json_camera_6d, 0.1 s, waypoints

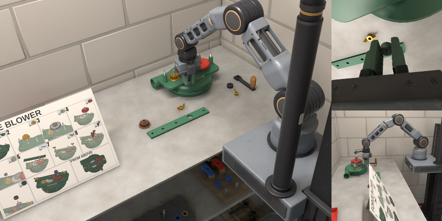R 95 -129 1610, 7 78 63, 93 -28 25, 18. Base. Camera 1015, -7 -78 -62
{"arm": {"position": [0.095, -0.129, 1.610], "rotation": [-0.368, -0.562, 0.741, 0.927, -0.284, 0.246], "gripper": 0.018}, "base": [0.000, 0.000, 0.000]}

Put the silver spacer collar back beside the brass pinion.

{"arm": {"position": [0.068, -0.173, 1.619], "rotation": [-0.400, -0.548, 0.734, 0.913, -0.302, 0.273], "gripper": 0.000}, "base": [0.000, 0.000, 0.000]}
